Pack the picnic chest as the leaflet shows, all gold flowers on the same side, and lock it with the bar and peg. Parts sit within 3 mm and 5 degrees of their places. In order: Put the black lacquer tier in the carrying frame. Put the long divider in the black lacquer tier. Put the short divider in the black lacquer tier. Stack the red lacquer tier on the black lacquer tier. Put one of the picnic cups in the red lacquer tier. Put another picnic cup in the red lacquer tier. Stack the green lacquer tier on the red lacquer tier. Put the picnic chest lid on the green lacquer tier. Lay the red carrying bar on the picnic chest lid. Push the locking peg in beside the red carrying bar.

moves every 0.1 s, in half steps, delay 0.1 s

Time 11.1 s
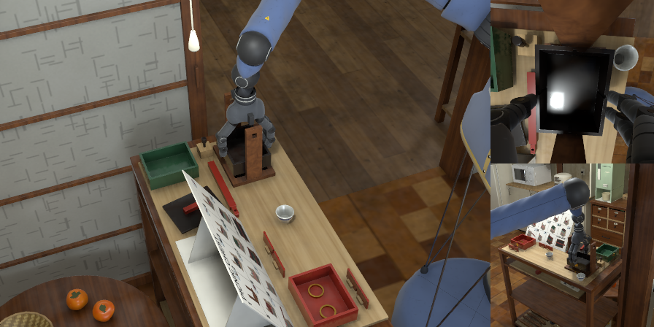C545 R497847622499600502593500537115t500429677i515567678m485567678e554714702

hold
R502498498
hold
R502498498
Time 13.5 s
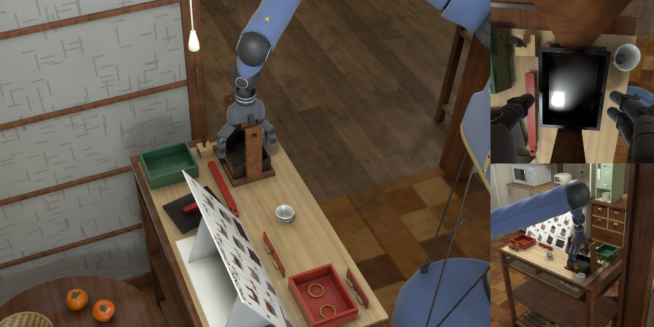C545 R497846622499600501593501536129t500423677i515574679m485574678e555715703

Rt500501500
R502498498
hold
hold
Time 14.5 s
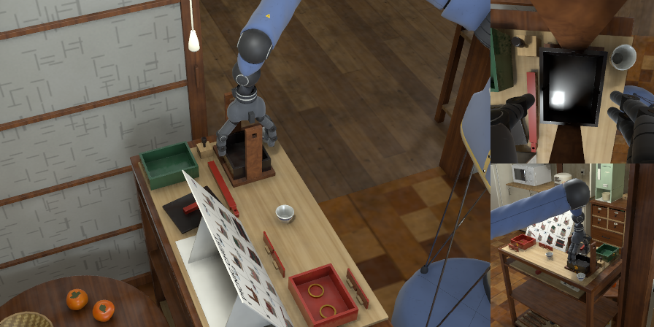C545 R498846622499600501593501536128t500424677i515574679m485574678e555714703

hold
R504466497t500508500i500493500m500493500e506482497
R503436494t500512500i500489500m500489500e512464496
R507426481i500489500m500489500
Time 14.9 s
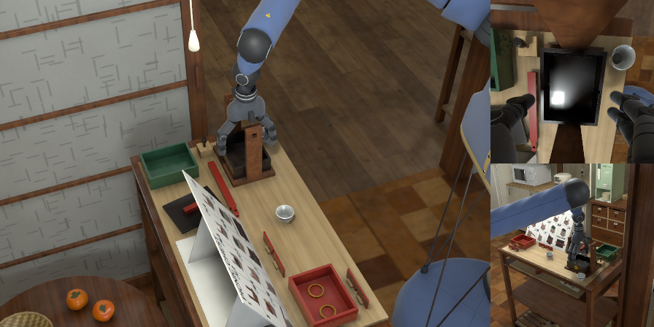C545 R497841621499600501593501536120t500429677i515571679m485571678e556710703

R511434464t500506500i500489500m500489500
R514448442502500498500t500504500i500489500m500489500
R518464423t500505500i500489500m500489500
R521478404500500498500t500507500i500489500m500489500e477492433
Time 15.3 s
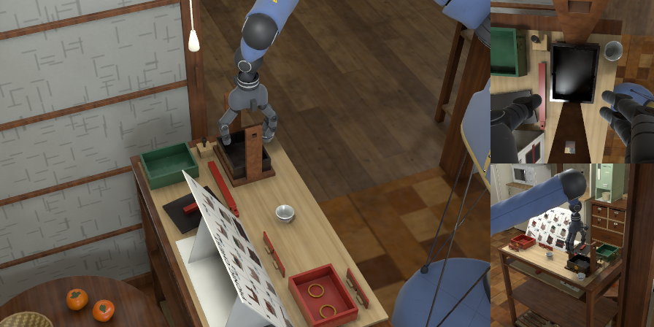C545 R500828612499600501593500536097t500437677i515556678m485556678e555704695

R524486394500500498500t500508500i500489500m500488500e475494423
R527488391499500496500t500509500i500488500m500488500e475498419
R527488391t500508500i500488500m500488500e475502419
R527490391500500498500t500511500i500488500m500488500e477504418
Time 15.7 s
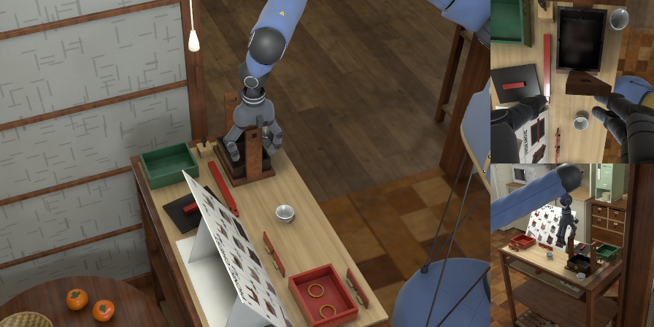C545 R505826589502600501593498536073t500447677i515543679m485542678e550702677

R526492393499500496500t500512500i500487500m500487500e480504416
R525490392t500512500i500489500m500489500
R527490391498498498500t500512500i500494500m500494500
R527490391498500498500t500512500i500496500m500497500
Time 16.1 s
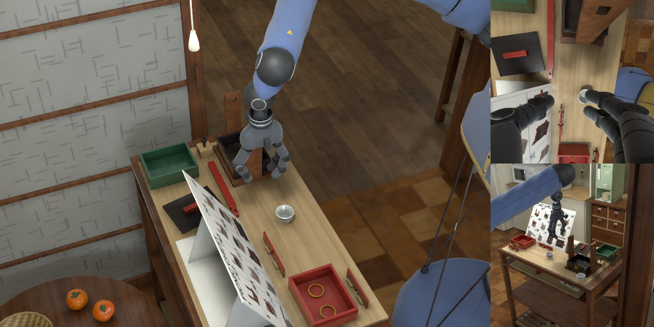C545 R510824565504600501593496536044t500461677i515528679m485528678e547702658

R525490392500500498500t500502499i500496499m500496499
R526494395500500498500t500507498i500492498m500492498e496508410
R523500406498500498500t500502500i500499500m500499500e497510418
R519514419498500498500t500507499i500497499m500497499
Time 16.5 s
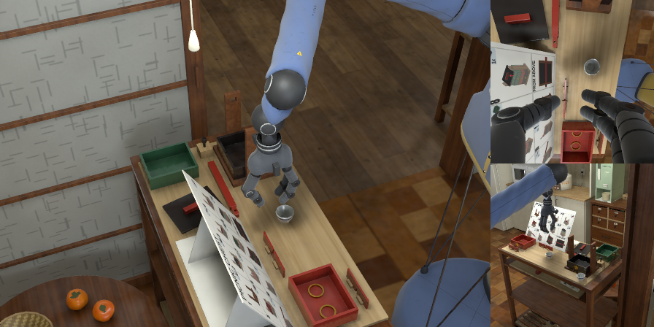C545 R515823545505600501593495536032t500469676i515523678m485523678e546703643

R517530433t500501501i500504501m500504501
R514552452t500501501
R508568467
R505582481i500501500
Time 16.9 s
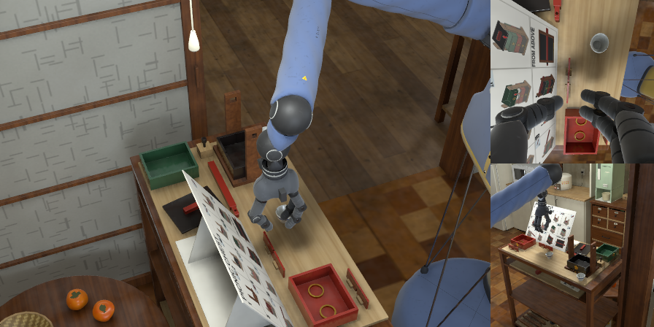C545 R518832529507600501593494536030t500473677i515525678m485525678e544712628

R503586494500500500500
R502570498e488546489
R502544498498500500500e493528495
R504520497e496518499
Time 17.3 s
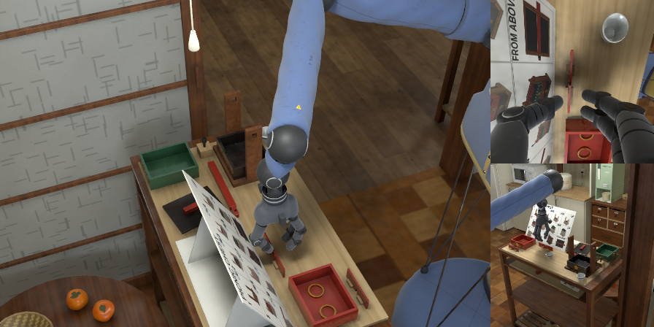C545 R518848528507600501593493536030t500473677i515525678m485526678e541720625

hold
hold
R502498500
hold
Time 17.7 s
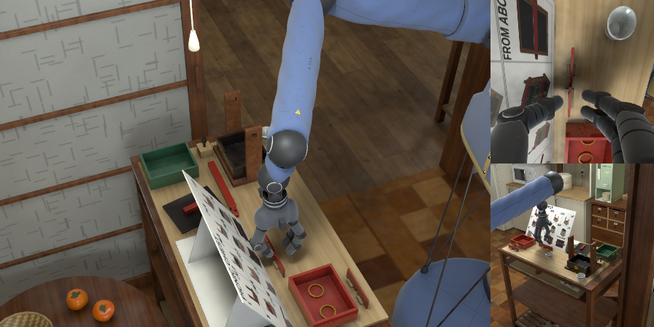C545 R519850528507600500593493537030t500473677i515525678m485526678e541722625

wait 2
R500498498
hold
R502500500
hold
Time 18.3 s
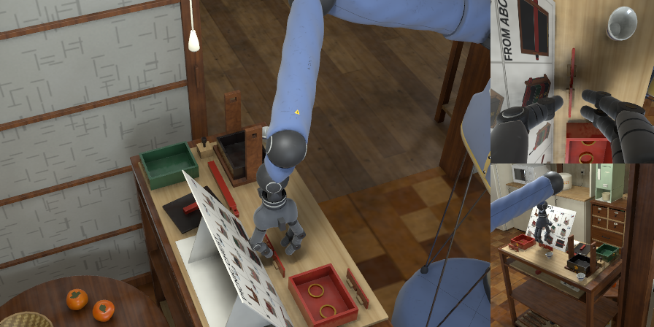C545 R518851528507600500593493536030t500473677i515525678m485526678e541722625

hold
R502514498t500509500i500492500m500491500
R501530496t500503499i500498499m500498499
R501532496t500509497i500493498m500493498
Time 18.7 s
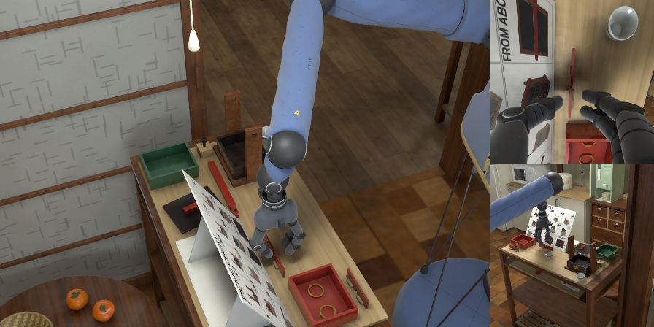C545 R518853528507600500593493536022t500477677i515522678m485522678e540725625

R500524498t500505500i500495500m500495500
R502512498500500500500t500503501i500497501m500497501
Rt500502501i500497501m500497501
Rt500502499i500498499m500498499
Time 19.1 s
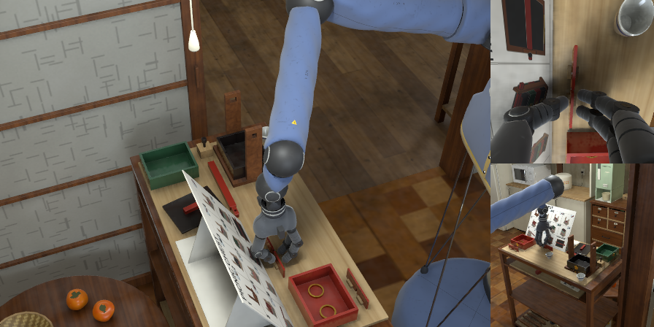C545 R518858528507600500593493536013t500482676i515518678m485518678e540727624

Rt500509496i500493497m500492497
Rt500501500i500499500m500498500
Rt500499502i500500501m500499501
Rt500498501i500502501m500501501
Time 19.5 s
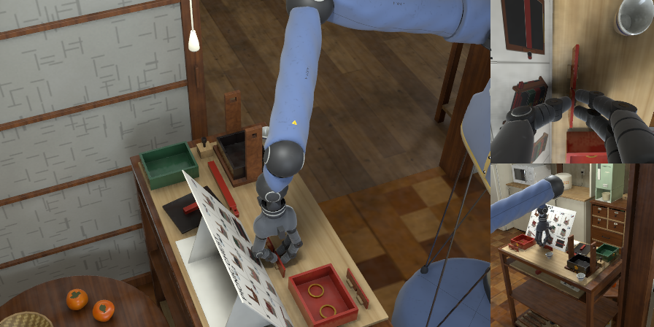C545 R518858528507600500593493536004t500487674i515513676m485513677e540727624

Rt500508497i500494498m500494498
Rt500516493i500488495m500488495
Rt500499502i500497501m500500501
Rt500501500i500499500m500498499
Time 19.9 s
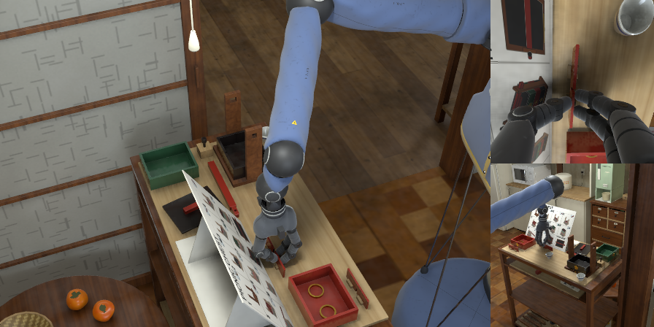C545 R518858528507600500593493536000t500489675i515512676m485512677e540727624

Rt500508496i500494498m500492497
R502498500t500517491i500489494m500487494
Rt500515492i500489495
Rt500515493m500487495
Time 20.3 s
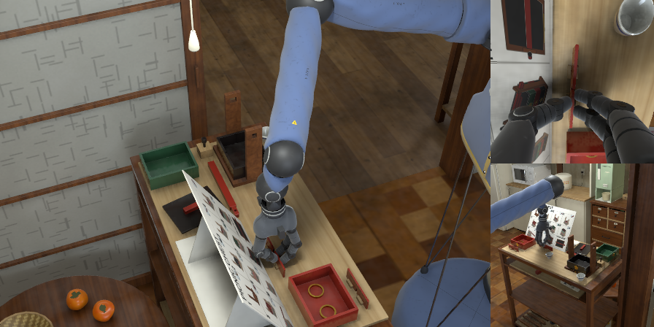C545 R518858528507600500593493536000t500489675i515511676m485511677e540727624

R502494498i500489496
R502490498
R502482498
R502470500
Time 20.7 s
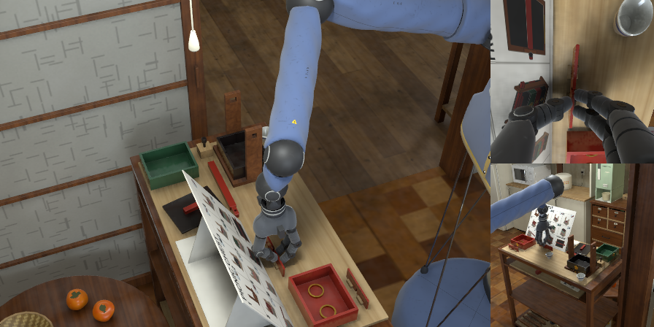C545 R518857528507600500593493536000t500489675i515511677m485511677e540726624

R504450499
R504430499
R502412502
R501400504e517440508
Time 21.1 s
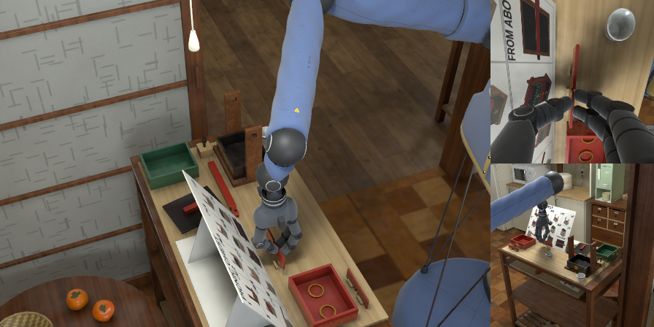C545 R518847528507600500593493536000t500489675i515511677m485511677e541721626

R498406516e518440514
R496414529
R492426544
R490436556
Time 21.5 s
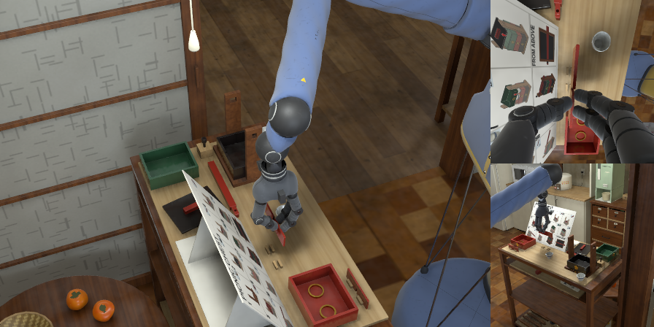C545 R517827532507600500593494536000t500489675i515511677m485511677e545707631

R485450569
R485456581
R484458589e521456566
R481458594e531440560
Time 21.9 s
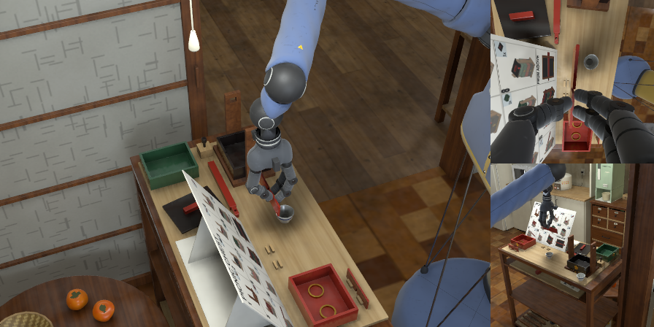C545 R513814549507600500593493536000t500489675i515511677m485511677e549696650

R482458591e527454563
R481458594e522472570
R479460594e521480568
R481458596
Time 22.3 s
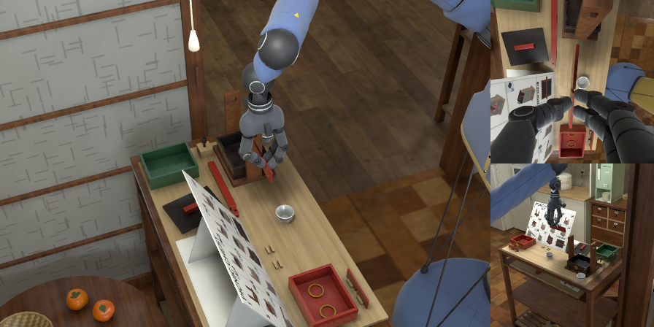C545 R508805571507600500593494536000t500489675i515511677m485511677e555688666

R483460593
R481458594
R481458594e528480555
R482458591e529480550
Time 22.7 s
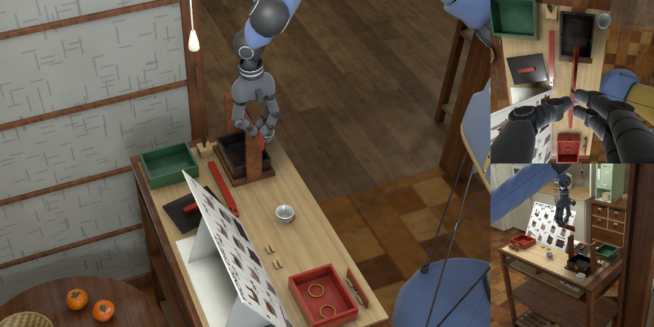C545 R504798590507600500593493536000t500489675i515511677m485511677e560685678

R482464589e527486547
R482470587
R484486575
R488508560
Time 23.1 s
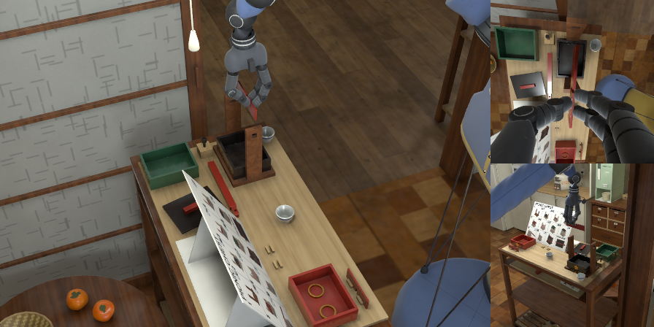C545 R499790612507600499593493536000t500489675i515511677m485511677e568681693

R493536539
R497552521
R501550506
R502538500e488518502
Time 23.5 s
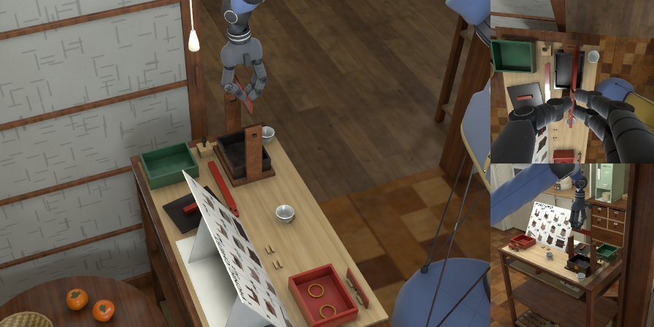C545 R497799620508600500593493536000t500489675i515511677m485511677e566686697

R504520499e492510499
hold
hold
hold
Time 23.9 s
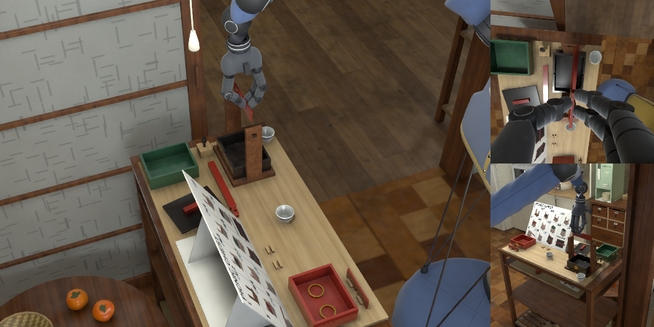C545 R497803620508600500593493536000t500489675i515511677m485511677e565687697

hold
hold
R503496495
hold
hold
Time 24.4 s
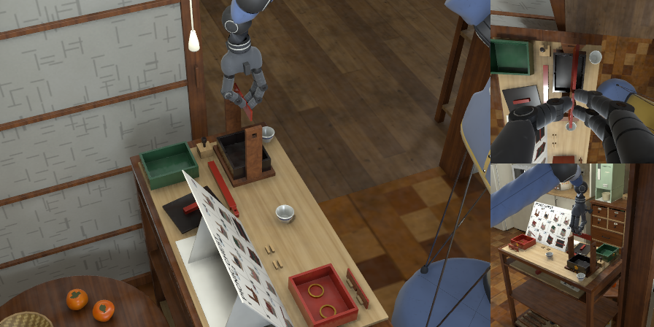C545 R497803620508600500593493536000t500489675i515511677m485511677e565687697

R502496498
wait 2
R501506496508498499500
R499518496514496496500
R497538494
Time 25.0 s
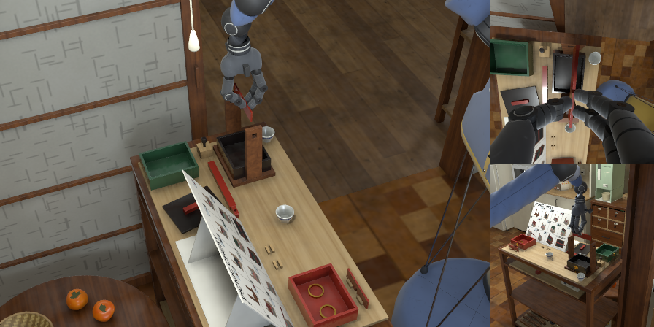C545 R497804620508600504592491537000t500489675i515511677m485511677e565687695

R500558498504500499500
R502576502
R502584500e474548500
R504586497e473548498
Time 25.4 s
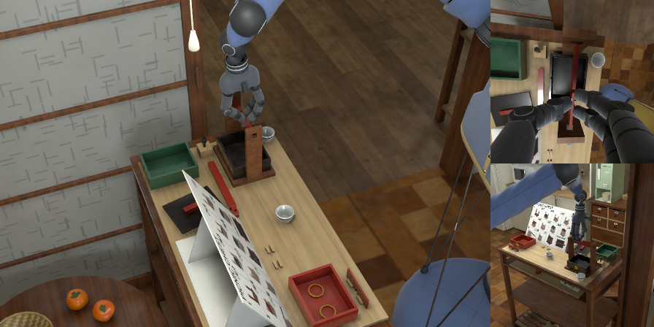C545 R497819620510599507592488537000t500489675i515511677m485511677e559693691

R503582495e474552500
R502566498e480544501
R502552500
R504532499
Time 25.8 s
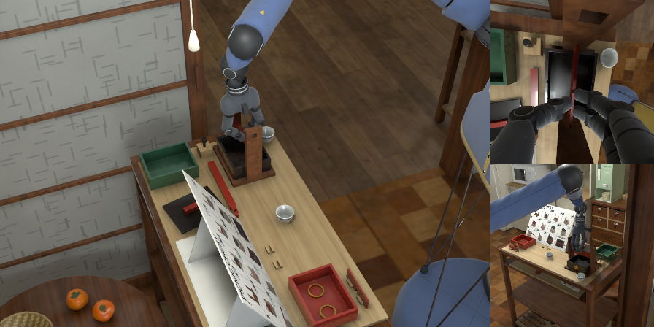C545 R497837620510599507592488537000t500489675i515511677m485511677e554704690

R504516497
R502508498
R502506498
R502504498
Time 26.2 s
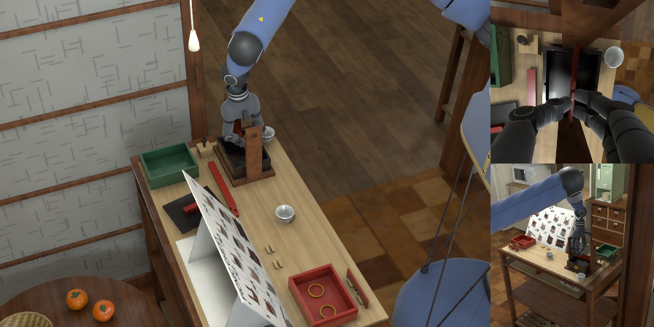C545 R497840620509599507592489537000t500489675i515511677m485511677e553705690

hold
hold
hold
R504500499
R504506499
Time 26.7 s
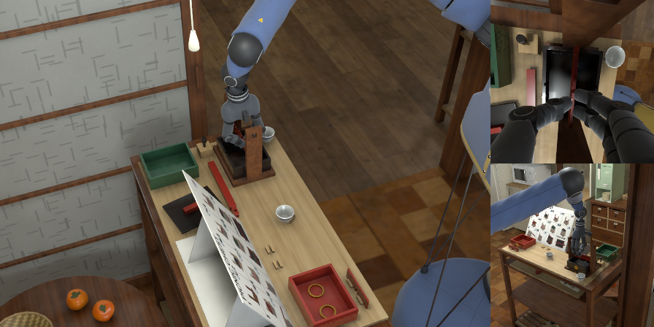C545 R497841620509599507592489537000t500489675i515511677m485511677e553706690

R502508500
R502506500500498502500e493524507
R504504497e491530509
R503502495e491528505
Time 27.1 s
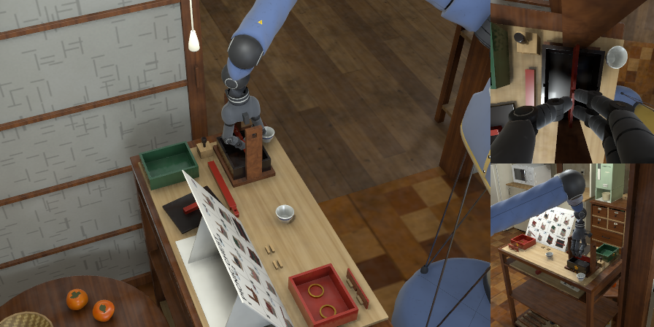C545 R497843620509599507592489538000t500489675i515511677m485511677e552710692

R503502494500498500500e492520499
R503502494i500488495m500489496
hold
R502498498498500498500
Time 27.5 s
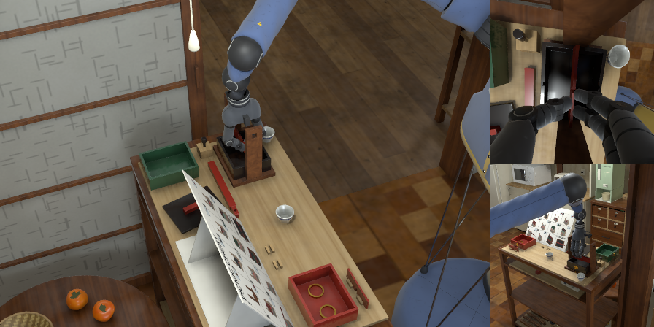C545 R497844619509599507591489539000t500489675i515511677m485511677e551711692

R504498499498502498500
R504498499498504500500
R504498499498506500500
R504500499500506500500
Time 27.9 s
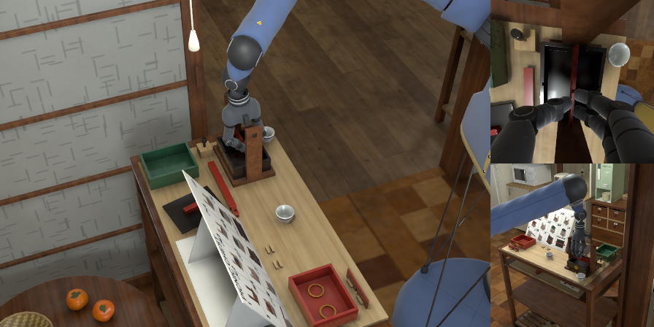C545 R497844619509599505592489537000t500489675i515511677m485511677e551712694

R502500500498500500500
R500500500498494498500
R500498500498496498500
hold
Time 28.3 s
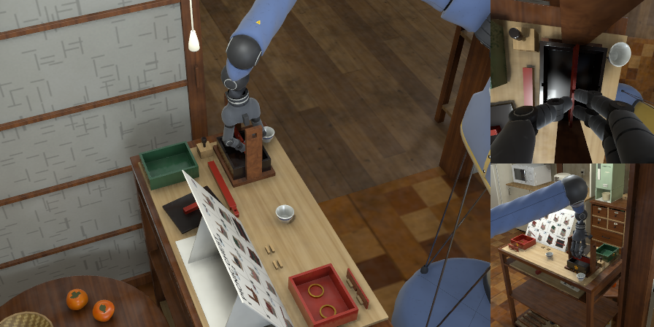C545 R497845619510599504592489538000t500489675i515511677m485511677e551713694

hold
R502504500496500501500
R502512500494500499500
R502516502
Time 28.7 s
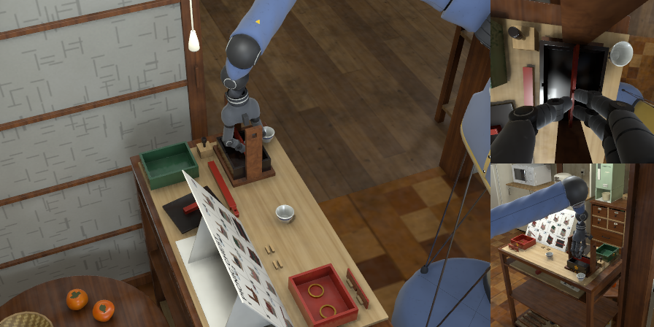C545 R497846620511599501592490538000t500489675i515511677m485511677e552715696

R502518498498500500500
R501518496498500502500
R502516498
R502514498500500502500
